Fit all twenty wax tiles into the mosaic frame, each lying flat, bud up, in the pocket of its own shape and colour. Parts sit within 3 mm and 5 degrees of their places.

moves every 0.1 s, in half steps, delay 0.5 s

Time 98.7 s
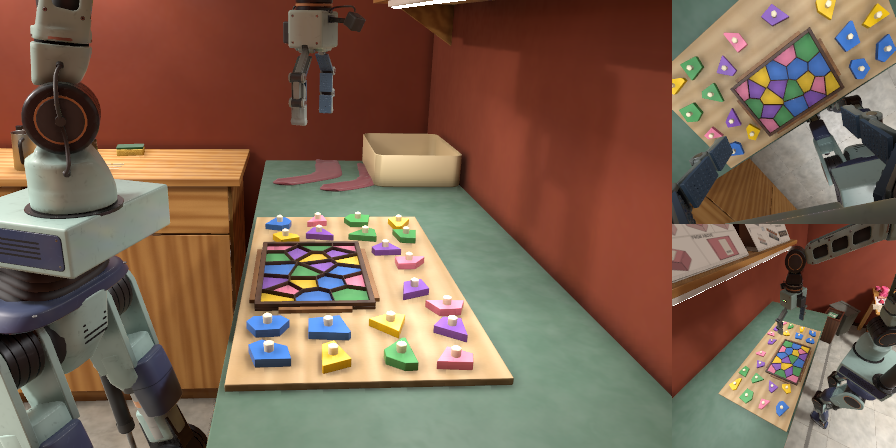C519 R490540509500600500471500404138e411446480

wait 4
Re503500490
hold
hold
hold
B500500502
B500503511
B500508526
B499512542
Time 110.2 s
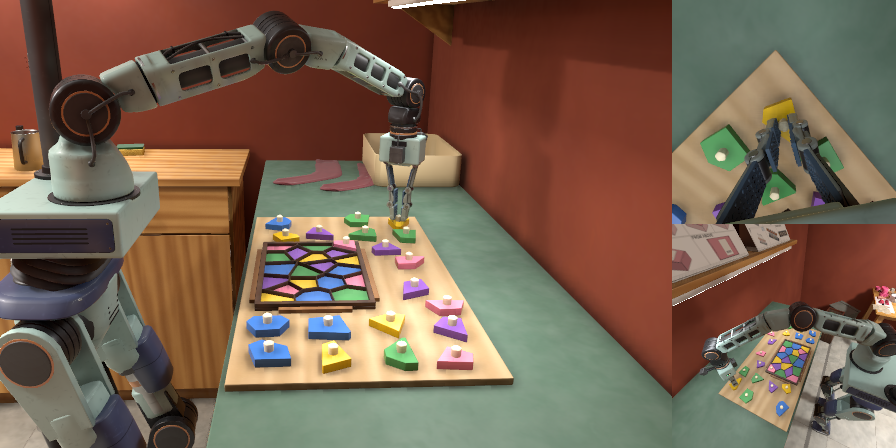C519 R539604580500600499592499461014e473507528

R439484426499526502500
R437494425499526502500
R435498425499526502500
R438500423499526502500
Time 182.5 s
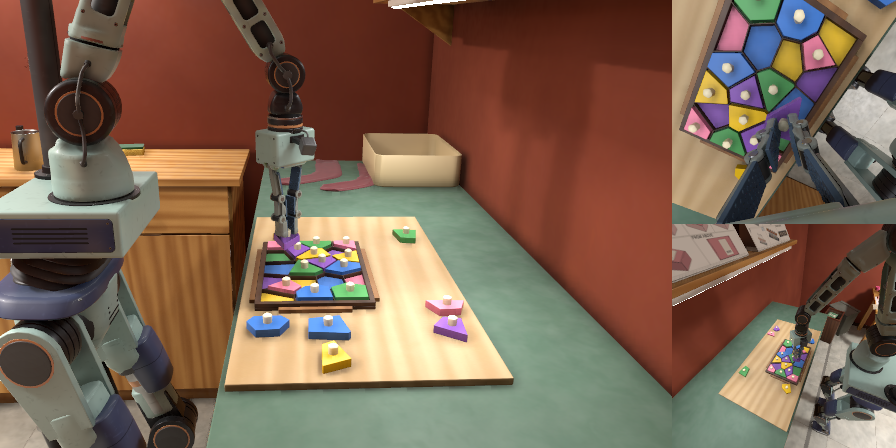C519 R475591503500600501426501433014e425449495

R500504500
hold
hold
R500512500
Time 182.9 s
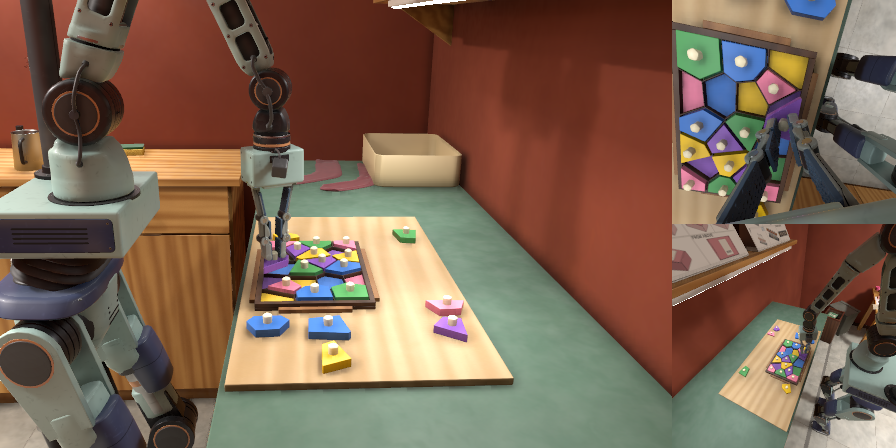C519 R472597492500600500412500452014e430451494

R500522500
R501524502
R501520502
R500514500
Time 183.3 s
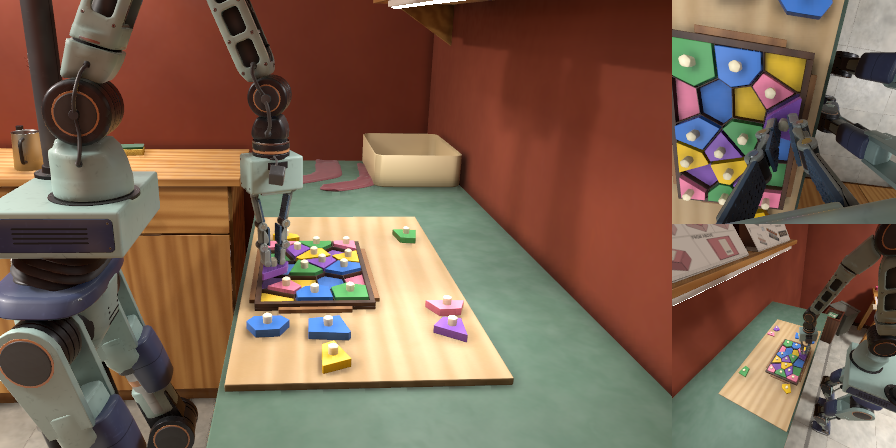C519 R472598492500600500411500454014e430451494

R500510500500500500510
R500504500500500500509
hold
R500500500
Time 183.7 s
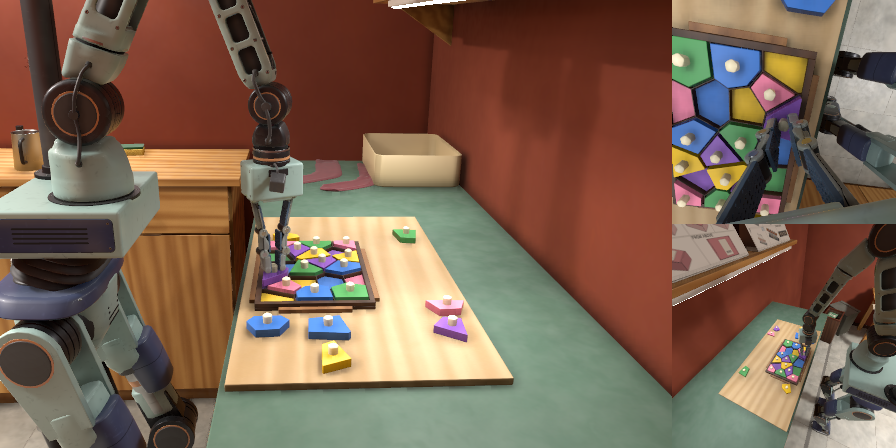C519 R472603492500600500411500454014e435453494

hold
hold
hold
R500482500
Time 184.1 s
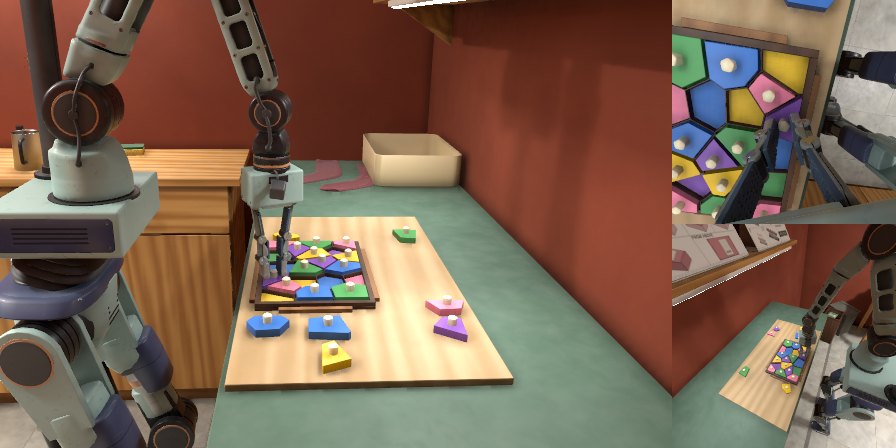C519 R472604492500600500411500454023e437454494

R500466494
R501458465500498500500
R503460433500498500511
R505472410500496500500
R503486402
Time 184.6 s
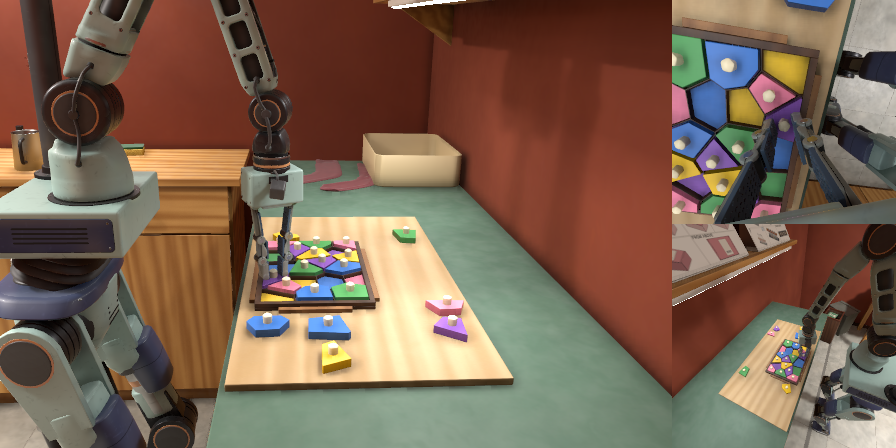C519 R472602492500600500411500454023e435453494

R504498400500496500500
R504504400498496499500
R502510414498496501500
R504516429
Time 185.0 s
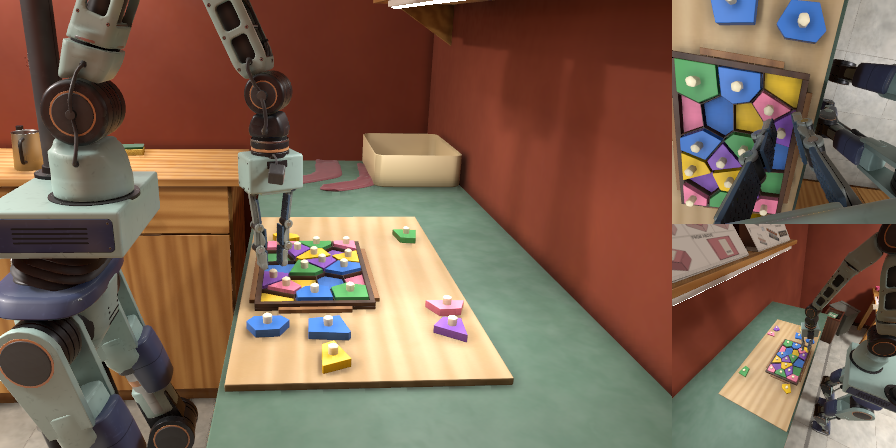C519 R473594479500600500412500452032e427450489

R503518451498498499500
R501518473
R501510490
hold
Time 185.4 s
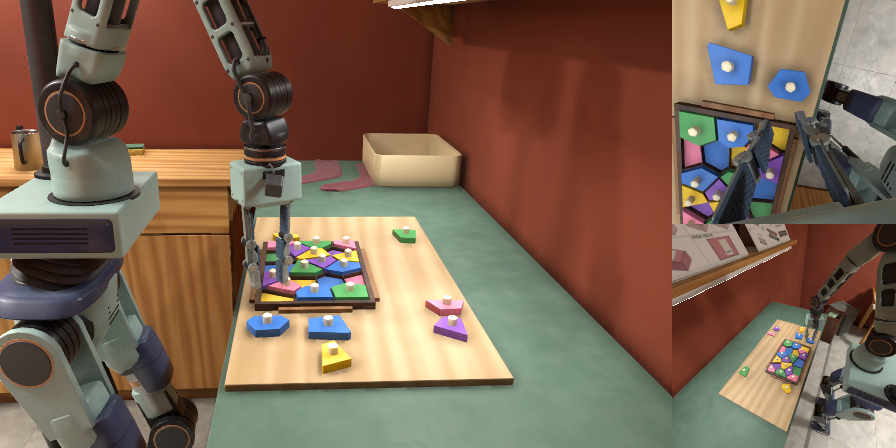C519 R473595459500600501414500450034e430452480

hold
R499516502
R501534504
R501534504
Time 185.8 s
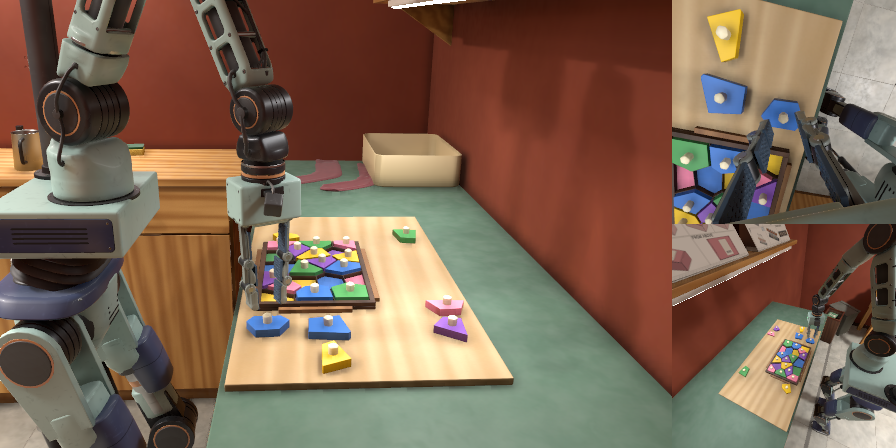C519 R474598451500600500414500449034e434454476

R500522500500500500475
R498512499
hold
R502502501
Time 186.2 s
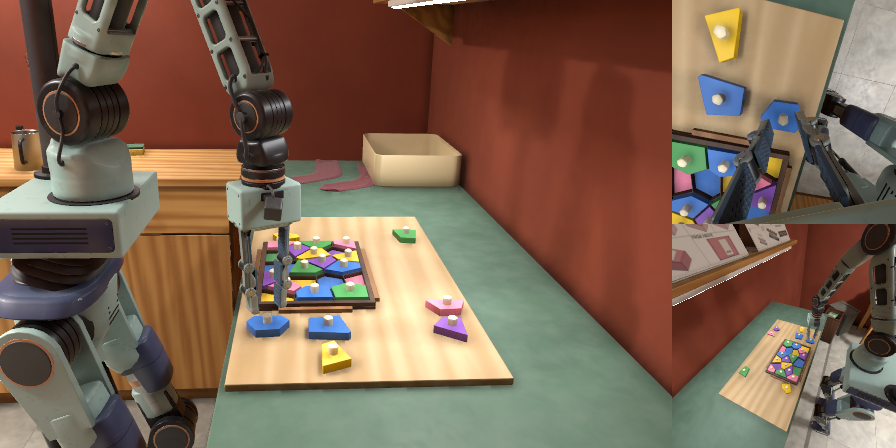C519 R474602452500600500414500449034e437456475

hold
hold
hold
hold
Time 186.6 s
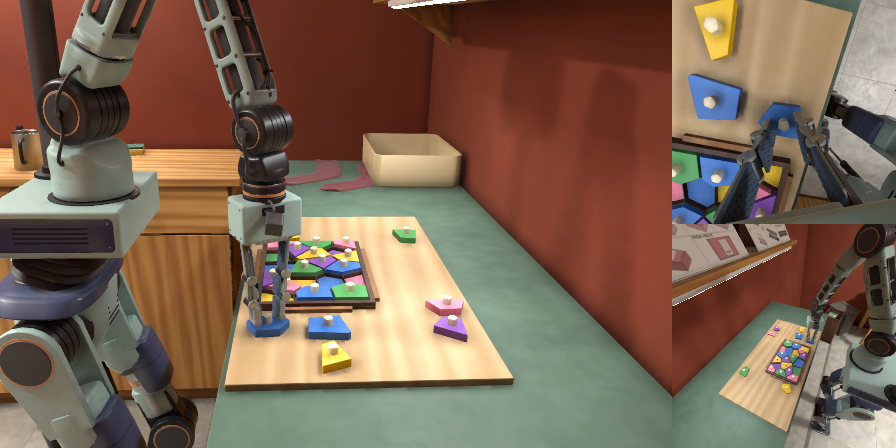C519 R474605452500600500414500449014e440457474

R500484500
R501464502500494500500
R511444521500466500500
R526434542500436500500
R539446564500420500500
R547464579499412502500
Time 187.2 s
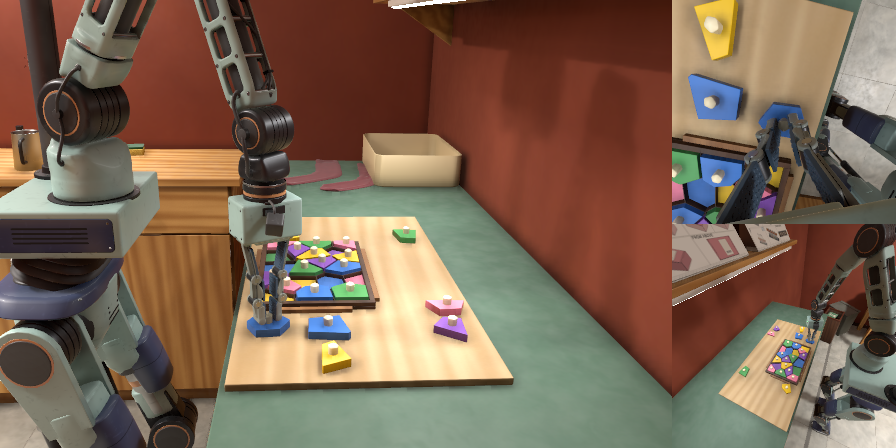C519 R474605452500600500414500449014e439457475

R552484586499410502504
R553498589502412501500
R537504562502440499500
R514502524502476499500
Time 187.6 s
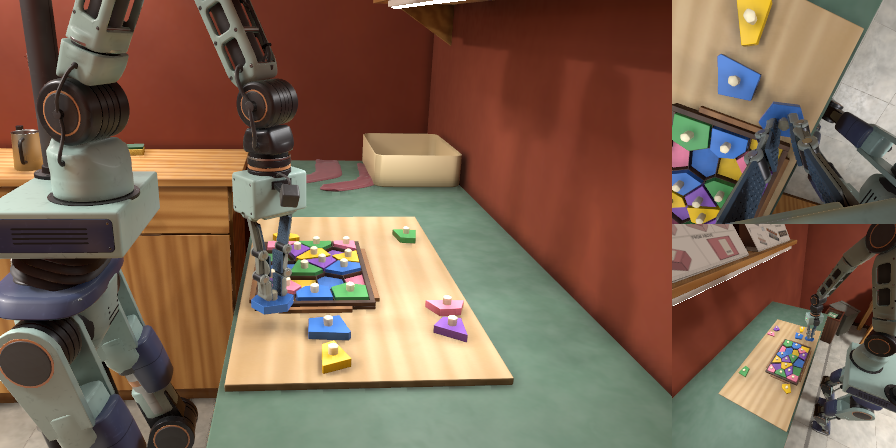C519 R478593458501600500435500424015e430451480

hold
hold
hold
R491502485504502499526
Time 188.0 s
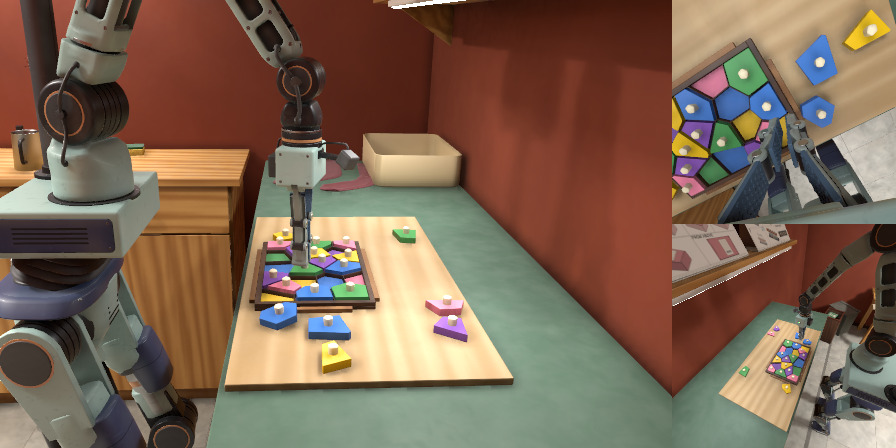C519 R489590477500600499498499400008e433453483

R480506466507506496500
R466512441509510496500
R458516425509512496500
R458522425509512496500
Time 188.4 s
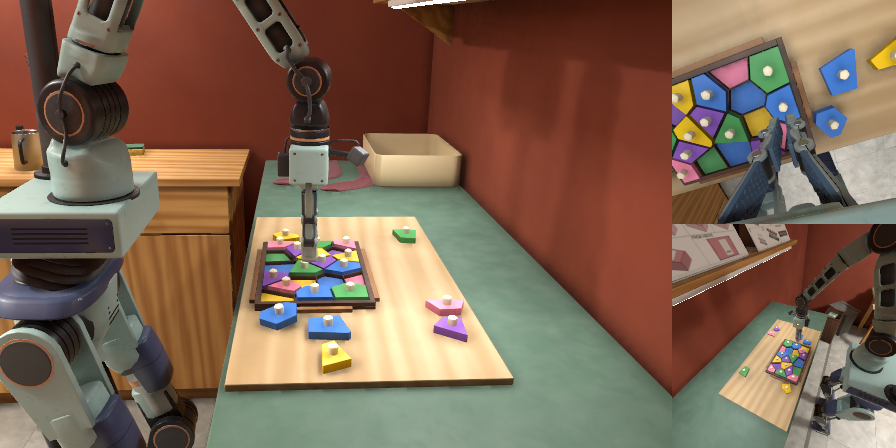C519 R489590477500600500499500400008e433453483

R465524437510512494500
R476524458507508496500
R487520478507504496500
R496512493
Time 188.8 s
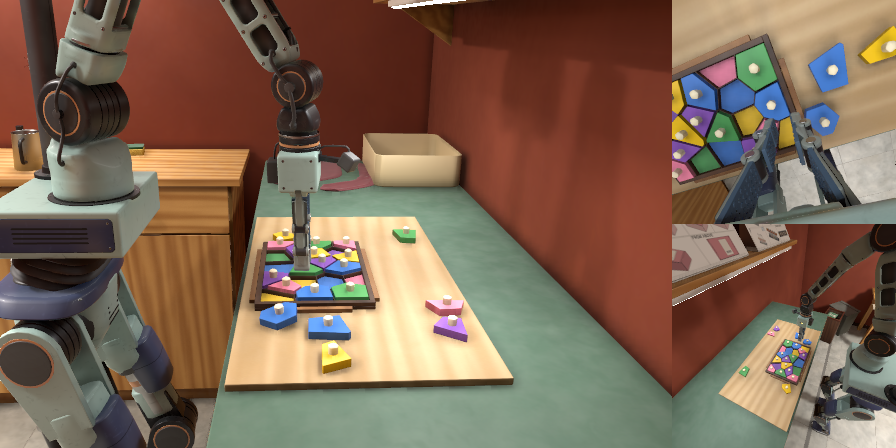C519 R484592468502600506494506400033e430452476

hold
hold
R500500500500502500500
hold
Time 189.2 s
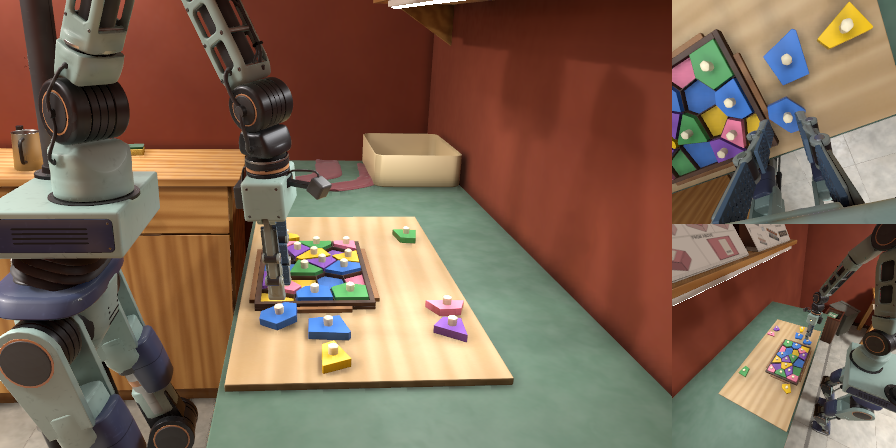C519 R477597456507599513487514402034e429454467

hold
R501518504
R500532508
R500532506
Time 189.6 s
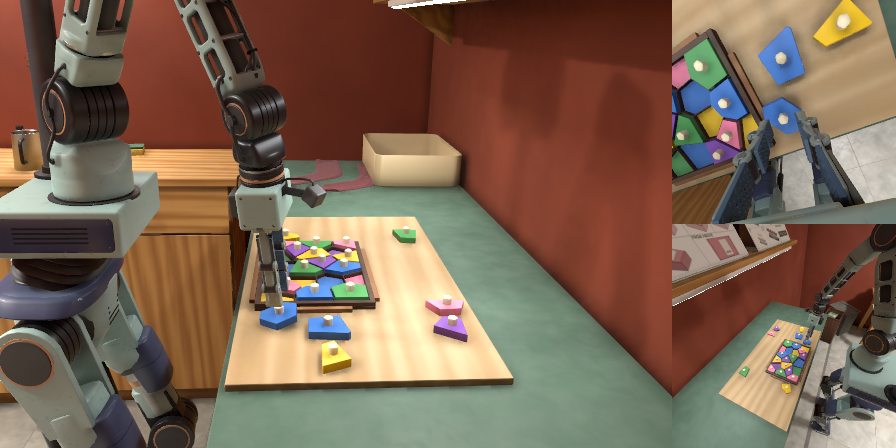C519 R477597456508599514487514402034e429454466

R501522504500500500475
R501512502
R502506501
hold
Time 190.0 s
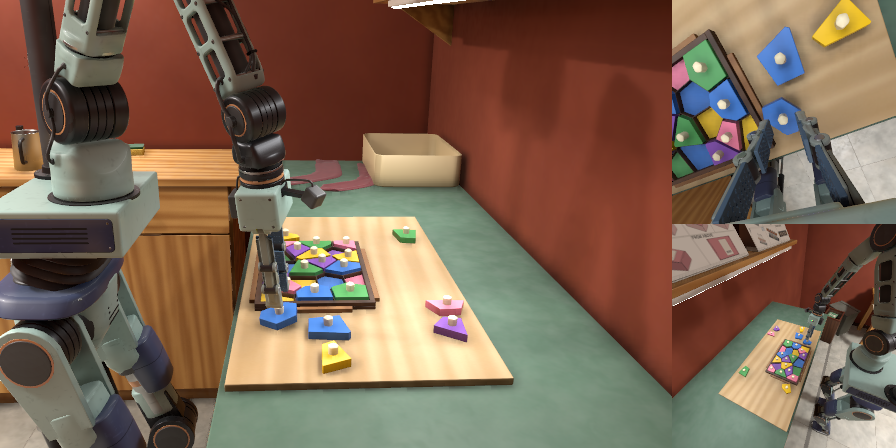C519 R477600457508599514486515402034e432456464

hold
R500486500
R501468502500496500495
R510450517498478501500
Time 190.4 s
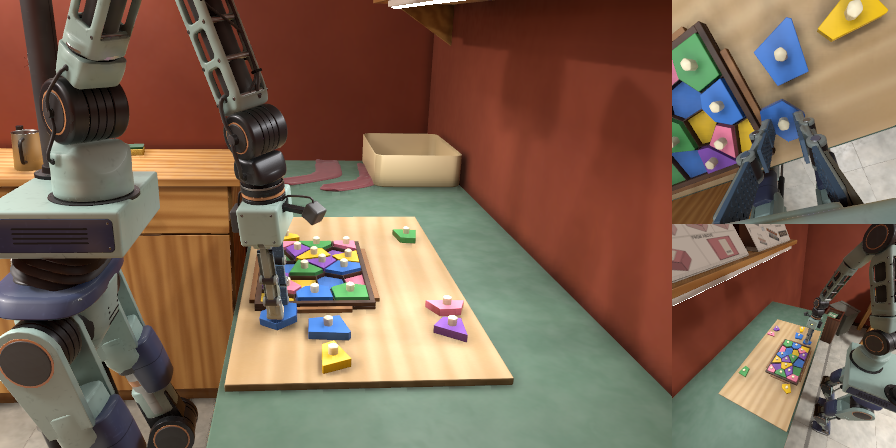C519 R477604457508599514486515402017e434457463

R521440537495456503500
R531448556493444504500
R540464568491438502500
R545484574494436500500
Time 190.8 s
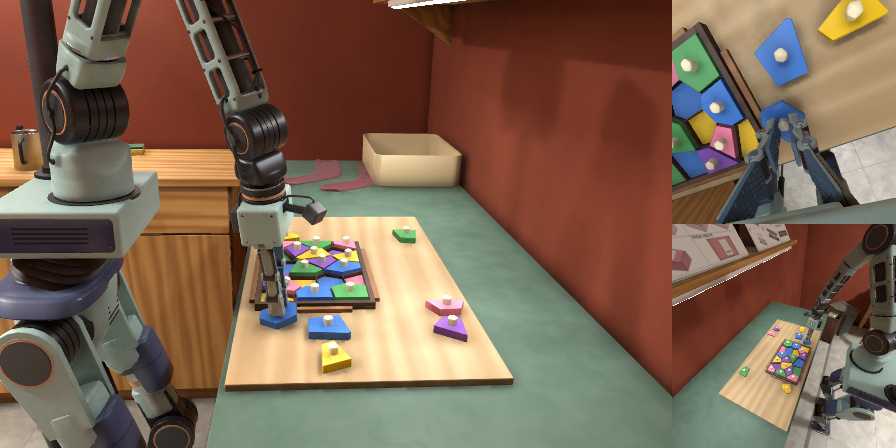C519 R477602457508599514487515402014e432456465

R548496577494436498500
R547506579494436498500
R545514578495438497500
R539524564495444497500
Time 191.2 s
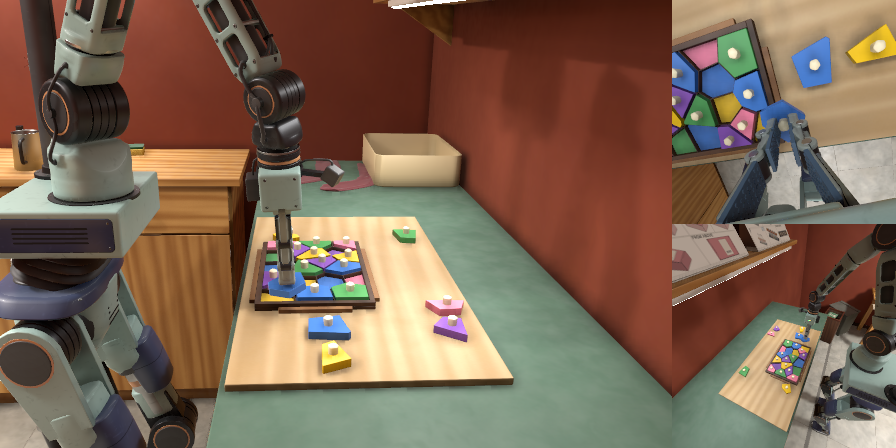C519 R484590469501599510526510404013e430452474

R529532547495454497500
R518532527495470495500
R508524510495484495500
R499512502
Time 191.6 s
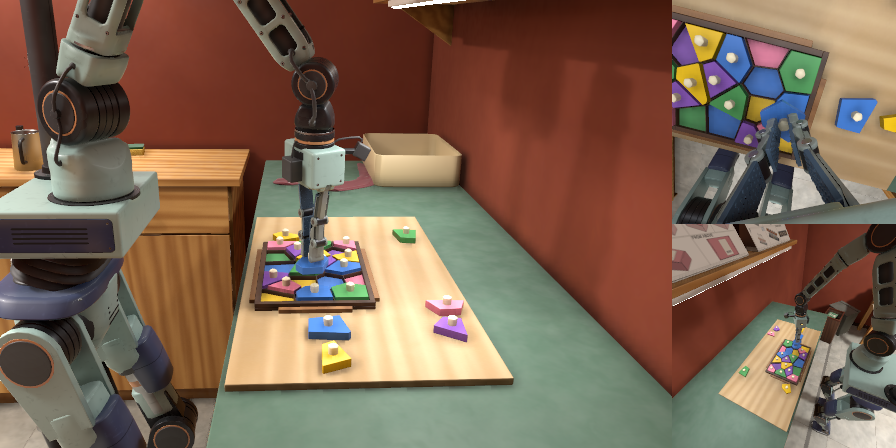C519 R493591483497600505564506423013e438455478

hold
hold
R500510500
R498522499
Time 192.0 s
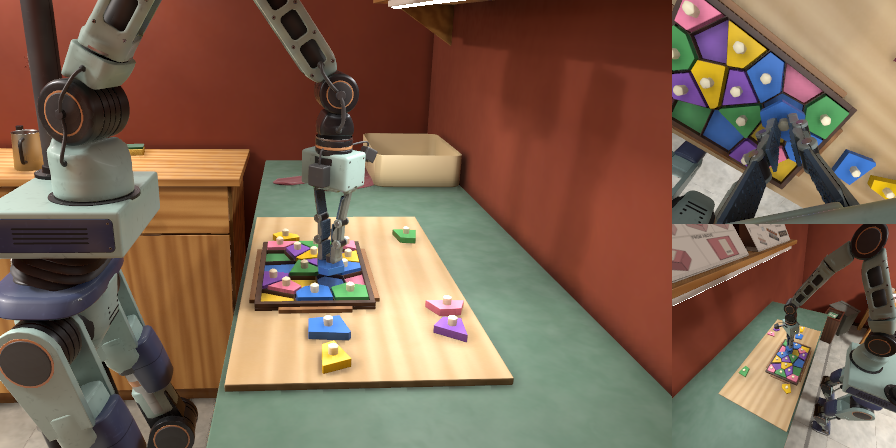C519 R499597492499600500584501445013e445459481

R498526499
R498522499
R500514500
R500508500500500500510
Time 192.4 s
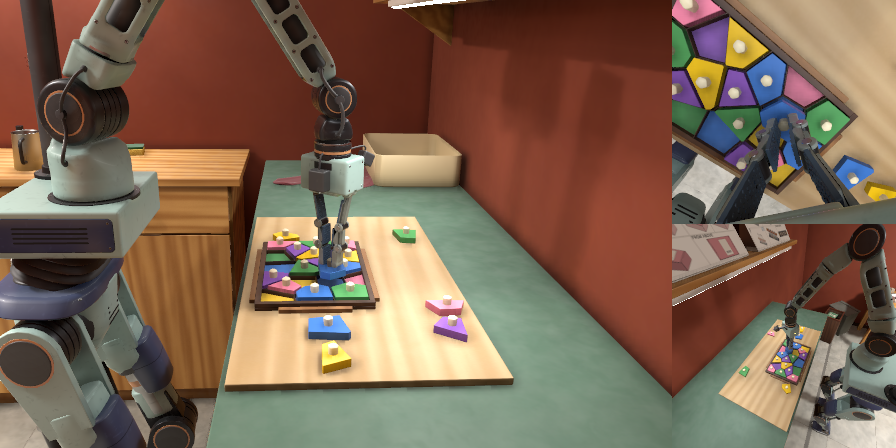C519 R498598492500600500584500446013e446460481

R500504500500500500509
hold
hold
hold
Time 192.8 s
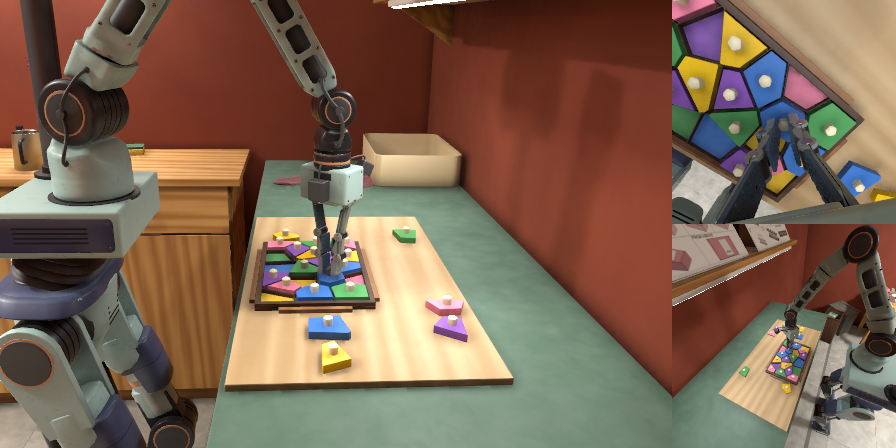C519 R498603492500600500584500446013e449462481

hold
R500482500
R505464497
R533456484
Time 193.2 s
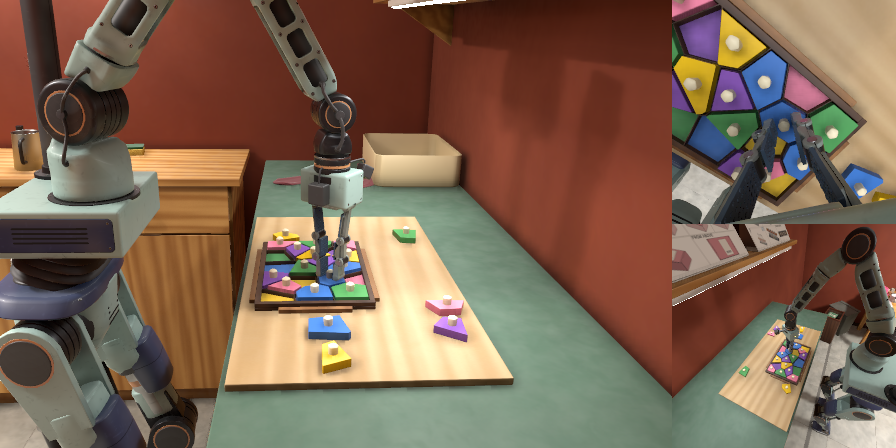C519 R498604492500600500584500446023e449462481

R565458472500498500511
R589474461500496500500
R596488459500496500500
R596496457500496500500
R596500457
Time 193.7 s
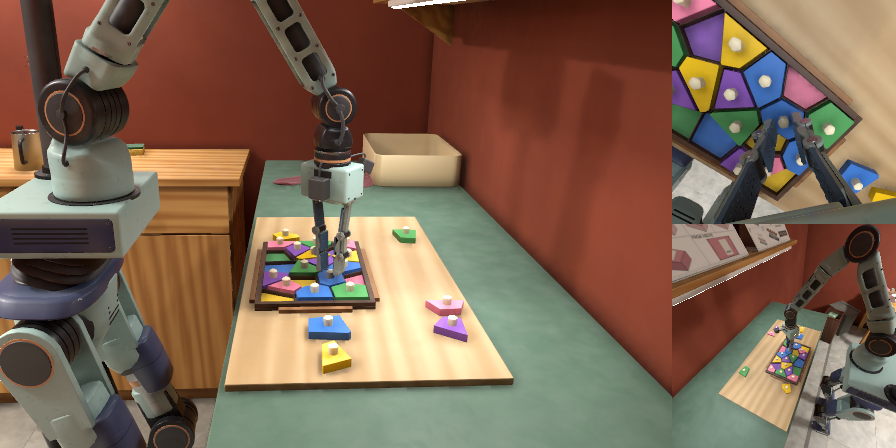C519 R499599491500600500584500446023e446460481

R597502455501498498500
R596504457499496498500
R584510462
R570516471499498498500
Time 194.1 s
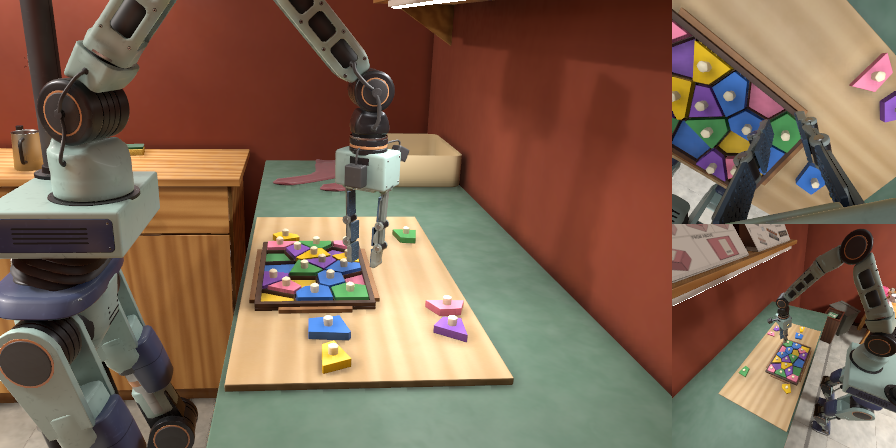C519 R519594483499600500586500448034e455468475

R547518479
R528518489
R511510497
R502504501501498498500
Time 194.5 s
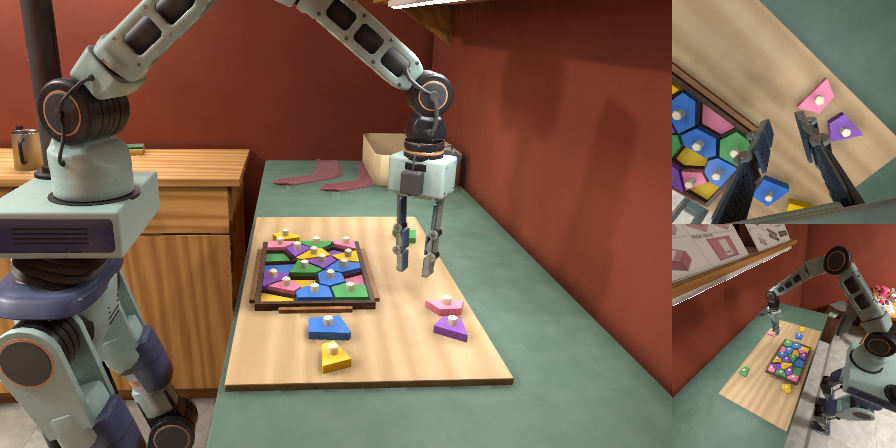C519 R539594474499600500587501451034e466481471

hold
hold
R499516502
R499534502
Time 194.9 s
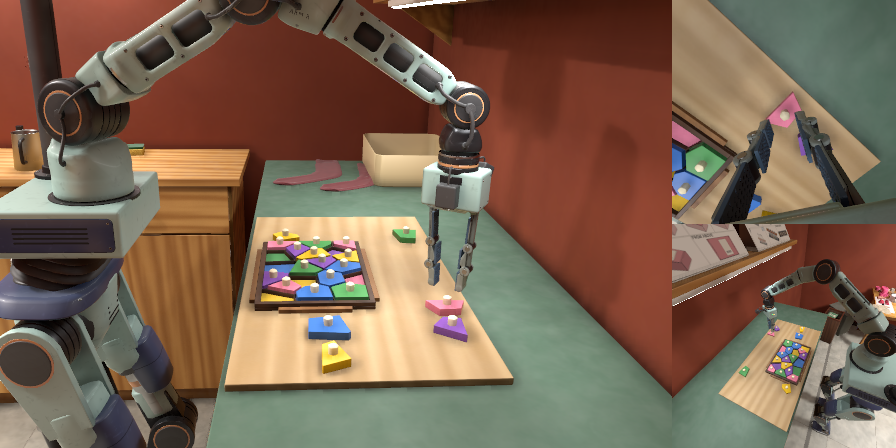C519 R548598470499600499587500451034e471488470

R499534502
R500522500500502500475
R500512500
R500506500
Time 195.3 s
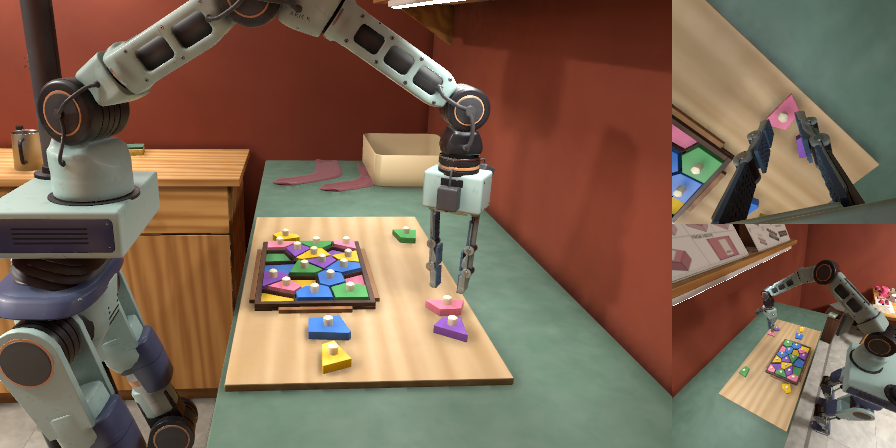C519 R548599470500600500588500452034e471488470

R500502500
hold
hold
hold
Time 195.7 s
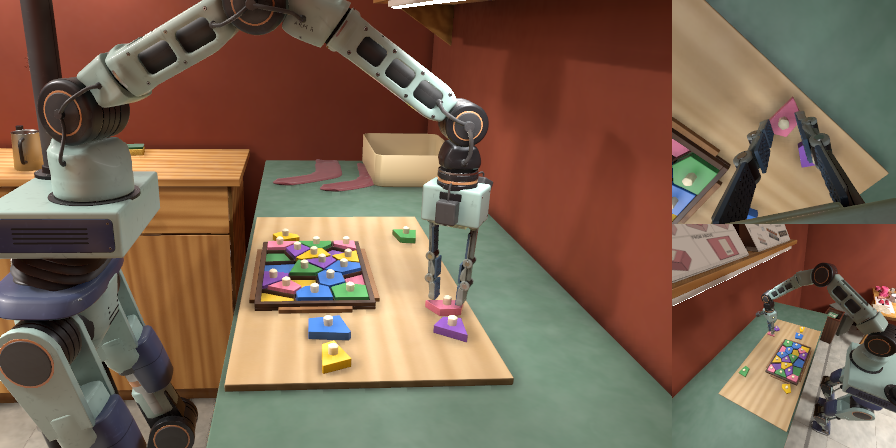C519 R548605470500600500587500451032e472491470

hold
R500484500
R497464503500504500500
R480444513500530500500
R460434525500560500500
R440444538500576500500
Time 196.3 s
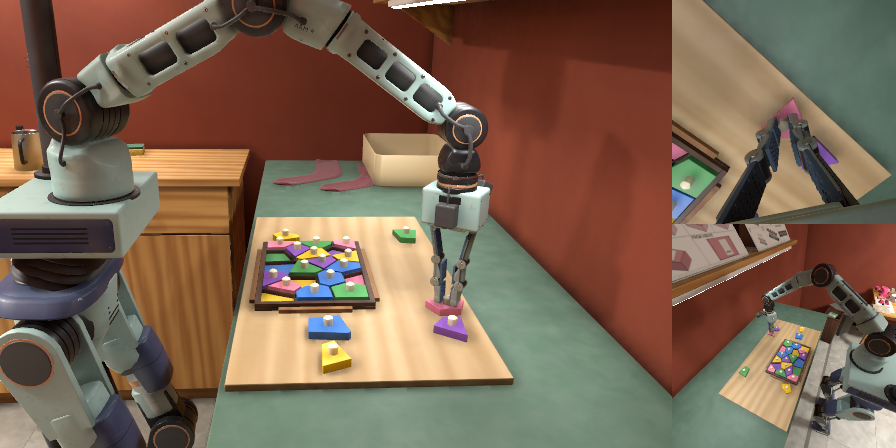C519 R548605470500600500587500451014e472491470

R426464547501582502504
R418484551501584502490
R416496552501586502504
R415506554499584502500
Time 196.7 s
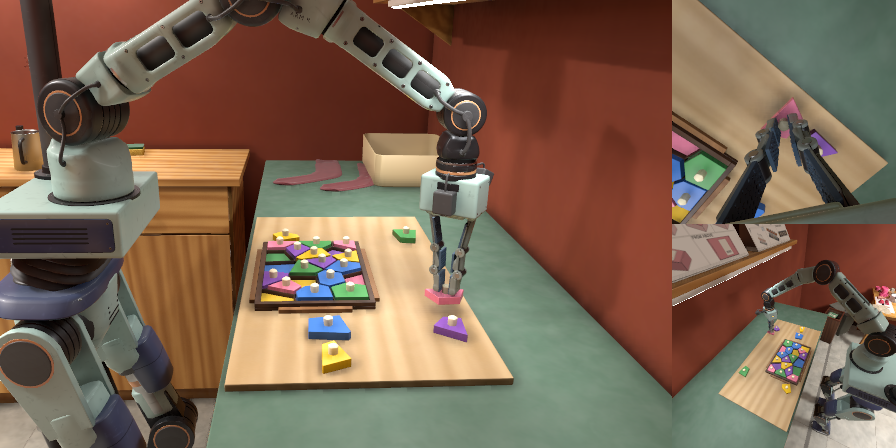C519 R545597472500600500578499438014e467481473

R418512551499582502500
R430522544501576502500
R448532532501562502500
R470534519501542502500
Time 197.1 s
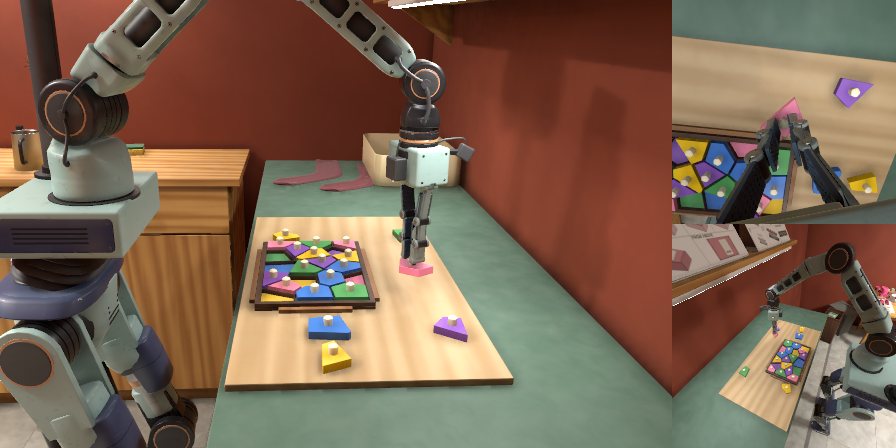C519 R529590482501600500527499404014e456467484

R487526509500522500500
R496514501500510500500
hold
hold
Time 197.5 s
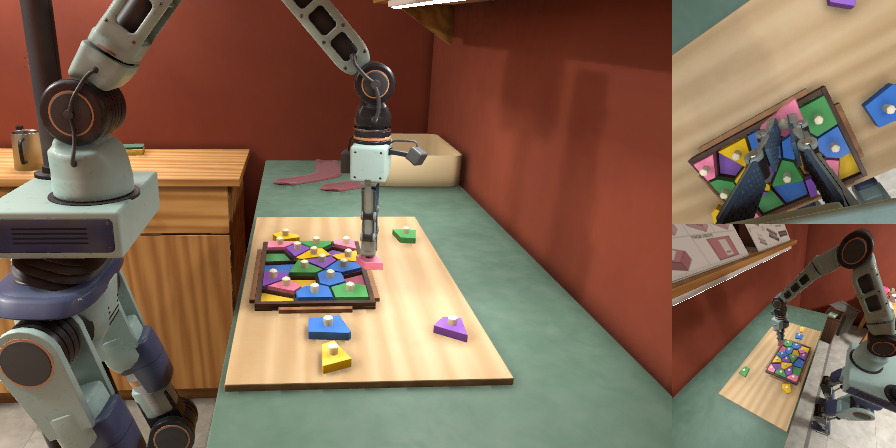C519 R513593492501600500469500405014e450462493

hold
R501506502500492500500
R501514502500486500500
R502518501500490500500
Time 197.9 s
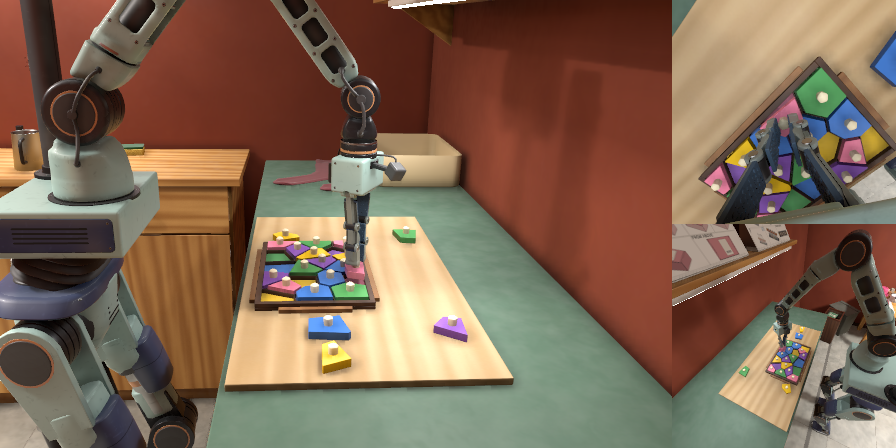C519 R510598494500600500454500411014e451463494

R500518500
R499514502
R499510502500500500510
R500504500500500500509
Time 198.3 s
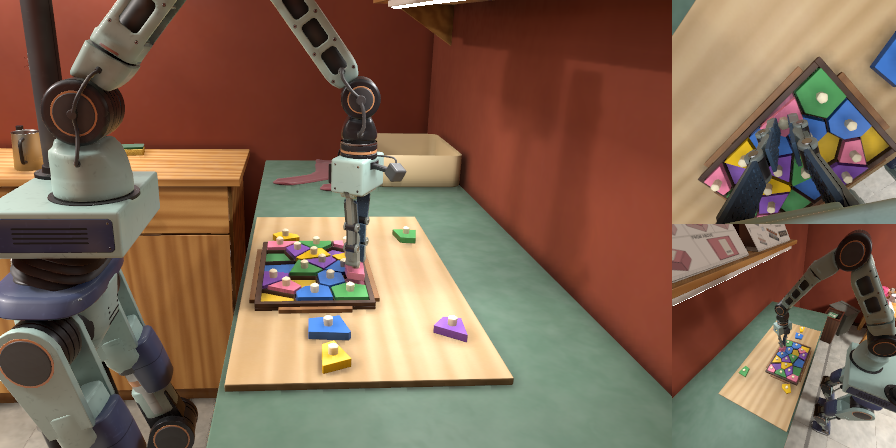C519 R510599494500600500458500409014e452464494

R500502500
hold
hold
hold
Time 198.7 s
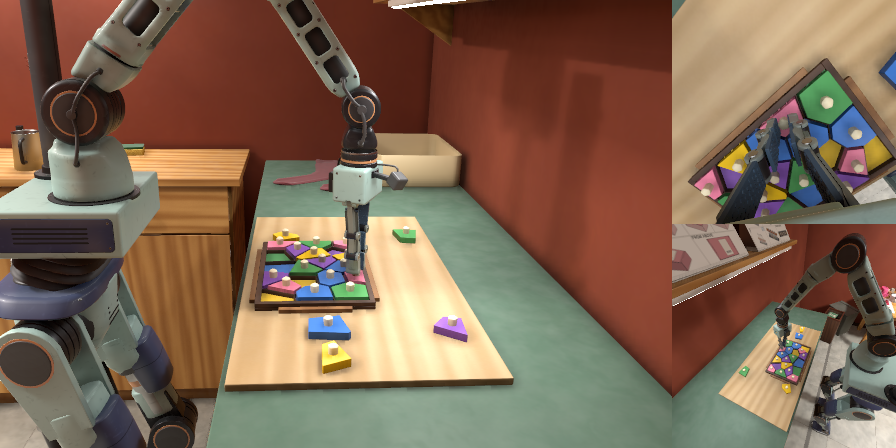C519 R510602494500600500461500408014e454465494

R500482500
R506464493
R527458470500502500500
R551466441500502500511
R566480424500504500500
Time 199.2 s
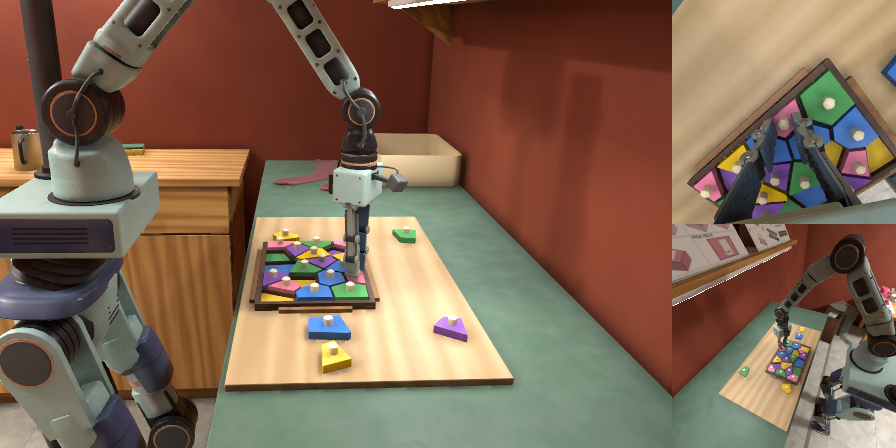C519 R510603494500600500461500408023e454465494

R569492419500504500500
R571498419500504500500
R573500418500504500500
R572502416500504500500
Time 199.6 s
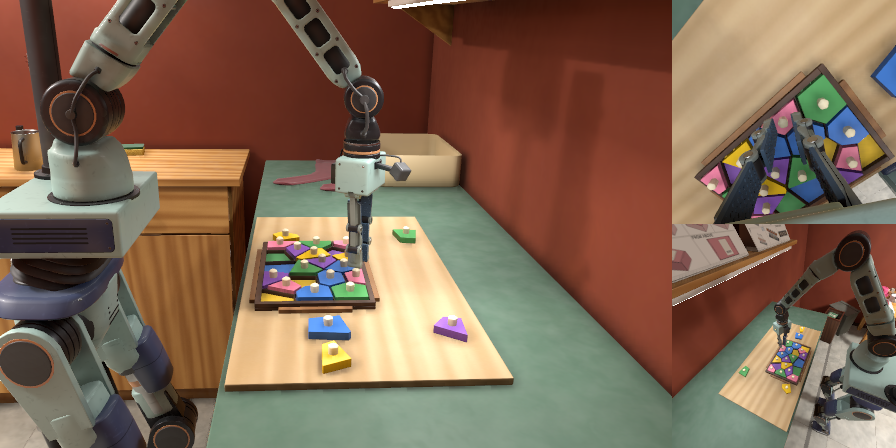C519 R516595488500600500460500408024e453464491

R570504417501504498500
R563510428499504498500
R550516443499504498500
R534518464
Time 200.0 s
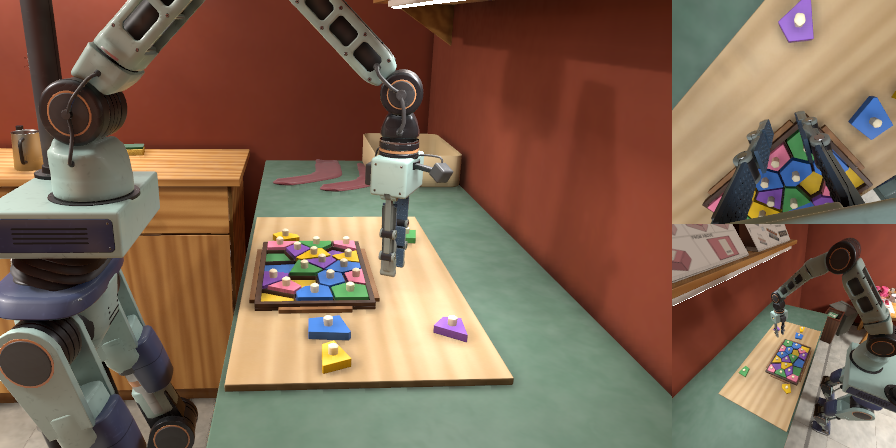C519 R529594473499600500457500410034e461473483

R520518480
R508512492
hold
hold
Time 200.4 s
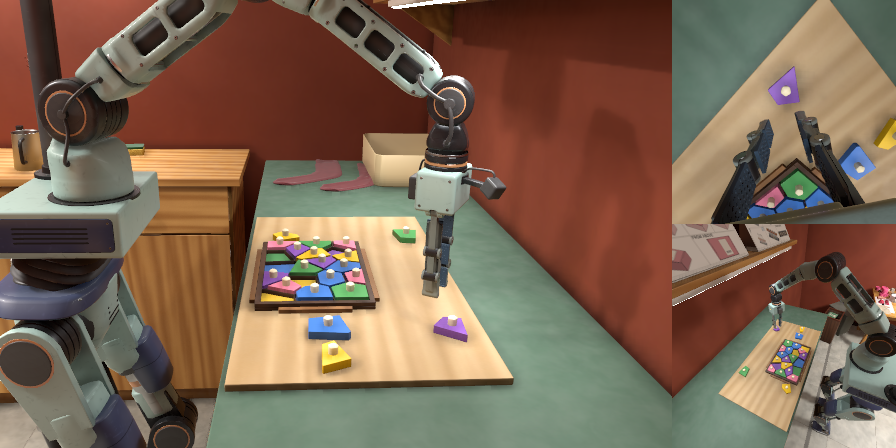C519 R543595456499600500455500411034e470485475

hold
R499516502
R499532504
R499534504
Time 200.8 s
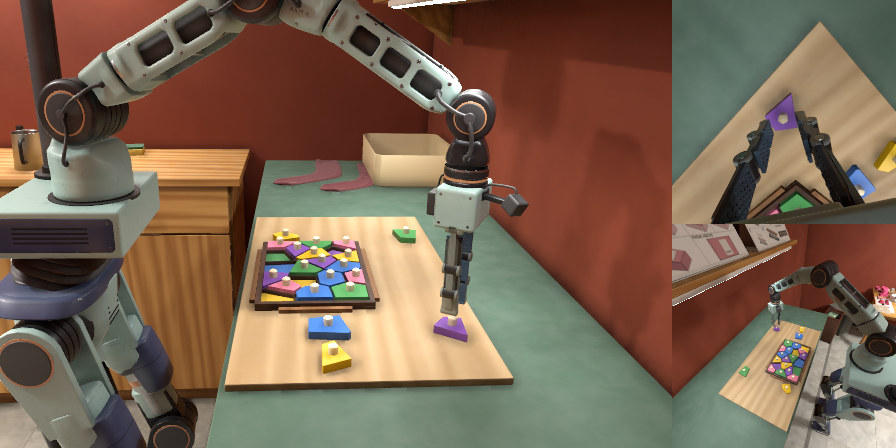C519 R547598452500600500454500411034e472489473

R499524502500502500475
R500512500
R502504499500500500500
hold
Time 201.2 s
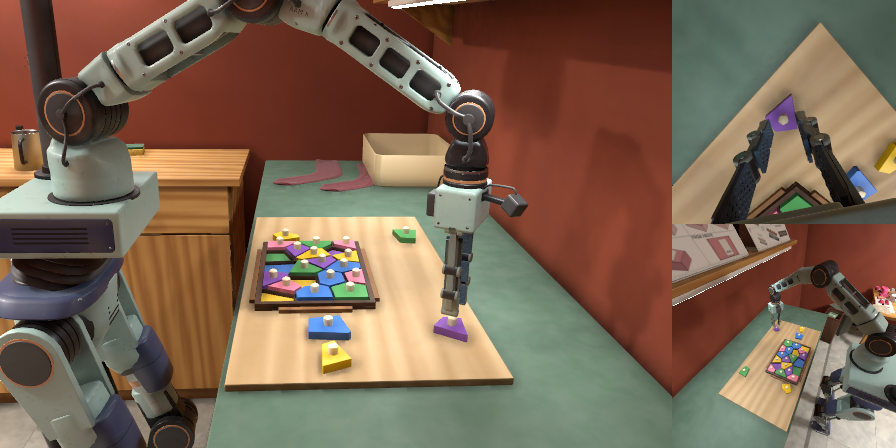C519 R547601452500600500454500411034e473490473

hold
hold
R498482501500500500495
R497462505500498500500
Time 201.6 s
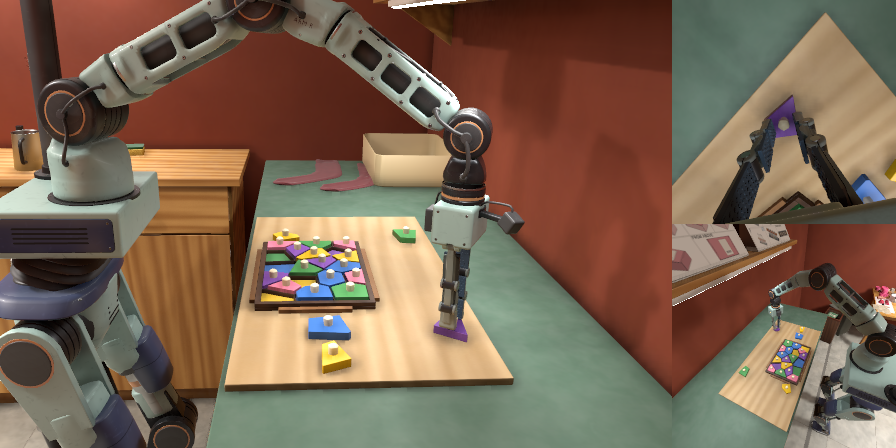C519 R547605452500600500453500411014e474492473

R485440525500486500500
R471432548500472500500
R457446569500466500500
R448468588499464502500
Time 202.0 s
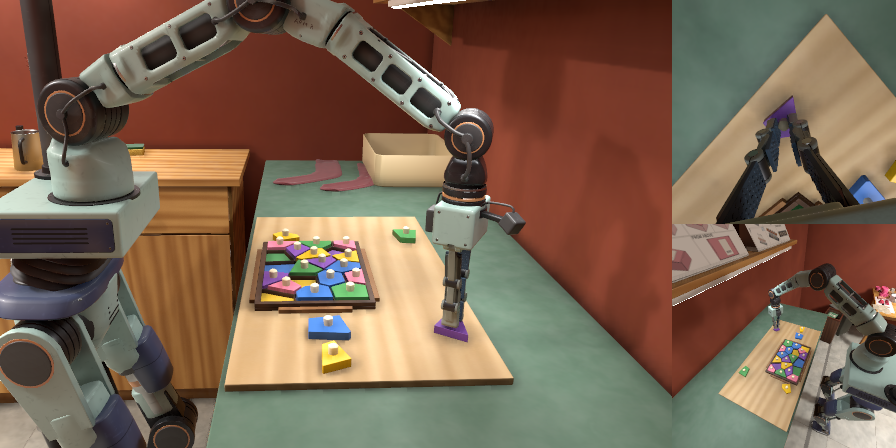C519 R547603452500600500454500411014e473491473

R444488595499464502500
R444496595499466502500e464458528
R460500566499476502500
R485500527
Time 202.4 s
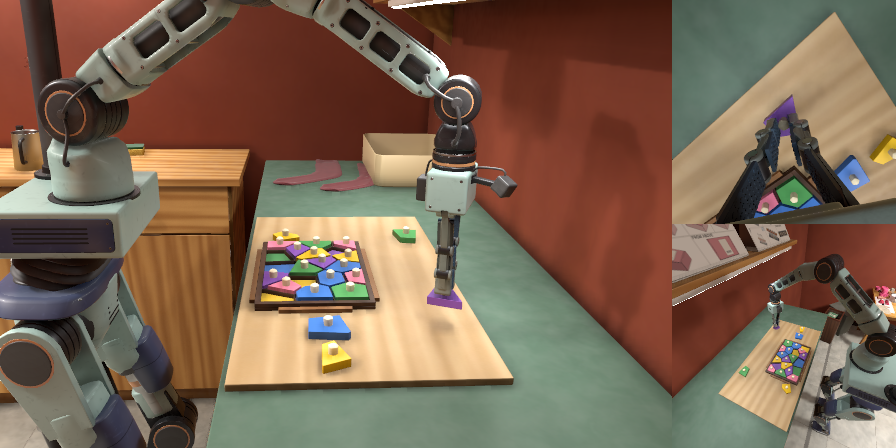C519 R541591462501600500469500405014e466478478

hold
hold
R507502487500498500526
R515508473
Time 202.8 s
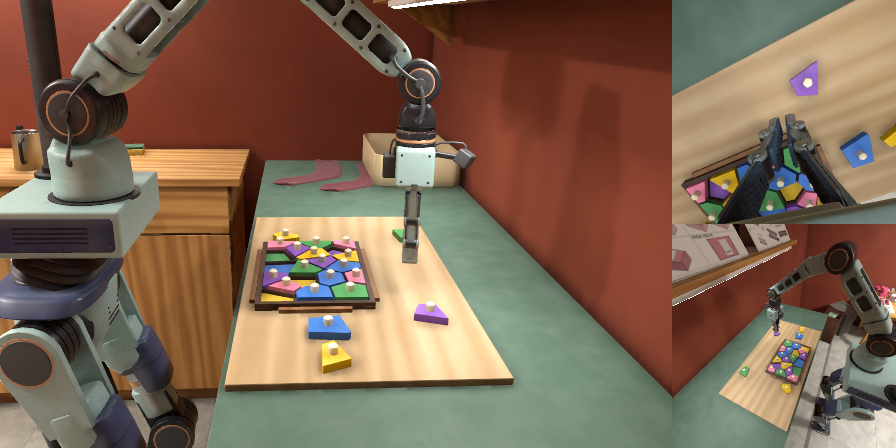C519 R530589480501600499493499400008e458469484

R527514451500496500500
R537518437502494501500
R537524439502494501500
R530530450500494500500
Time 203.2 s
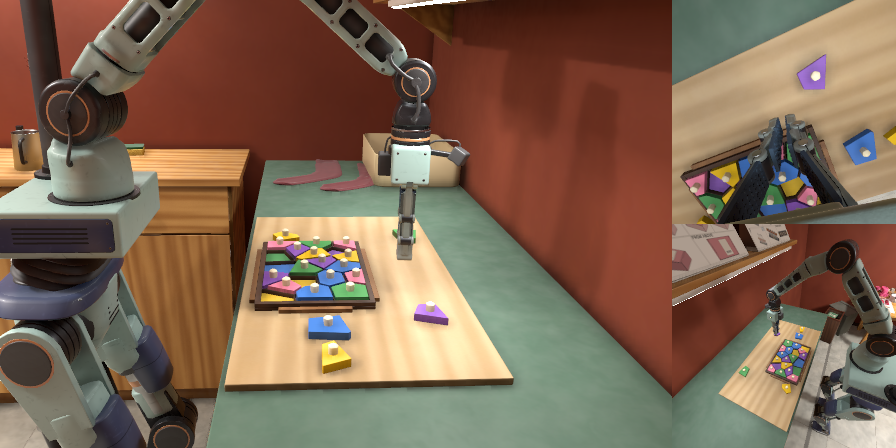C519 R531590479500600499495499400012e459470484

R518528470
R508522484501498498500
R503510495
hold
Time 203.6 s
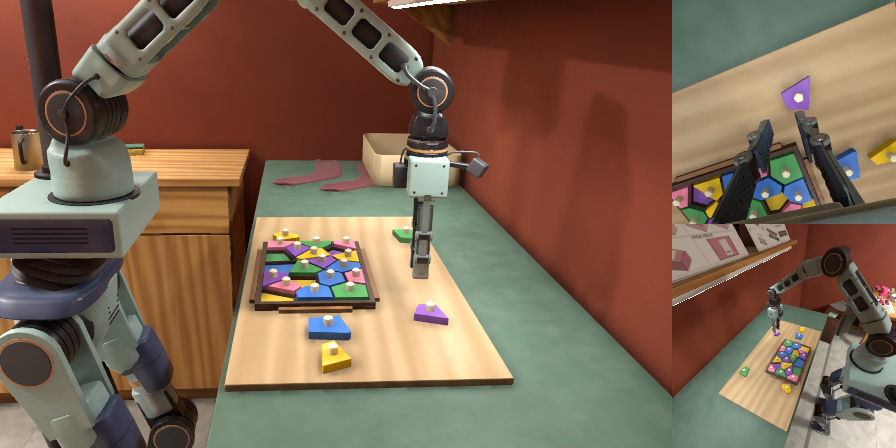C519 R538595467499600500498500400034e464477477

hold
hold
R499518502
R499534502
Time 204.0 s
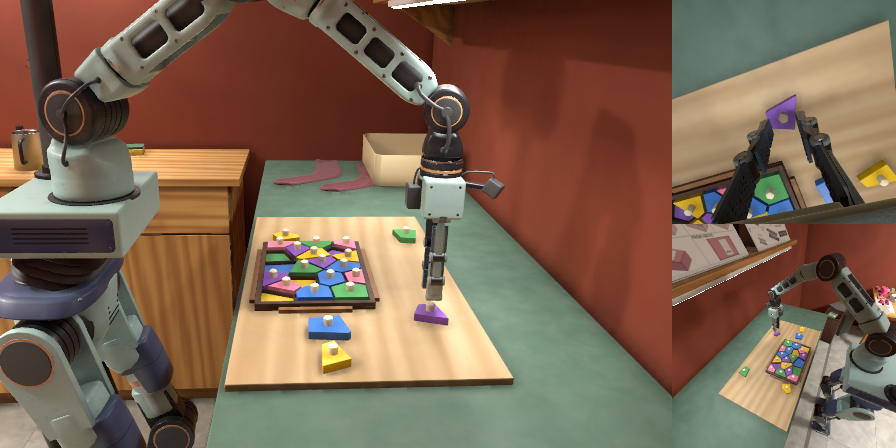C519 R540598463500600500500500400034e467481475

R499534502
R499522502500500500475
R500512500
R502506501
